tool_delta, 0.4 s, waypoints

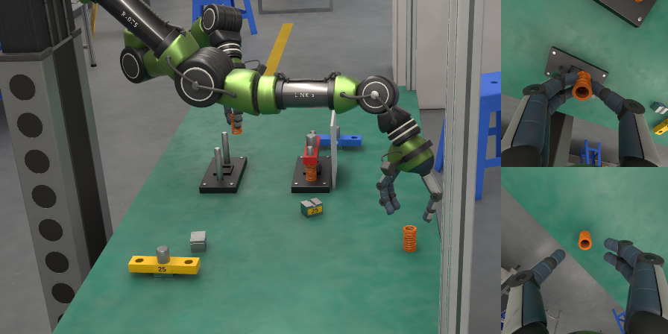R 260 704 1342, 0 100 0, -77 0 64, 57, tips 0 -38 145, 12 37 146, -12 37 146. L -81 638 1730, 1 100 0, 20 0 -98, 16, tips 0 16 145, 12 -17 146, -12 -16 146. Base. Camera 794, -3 40 91, 100 7 0

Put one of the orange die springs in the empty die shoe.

R500500500500500500501t500500500i500500500m500500500 L444528505501500532485t500489496i500510497m500509497 B500500500
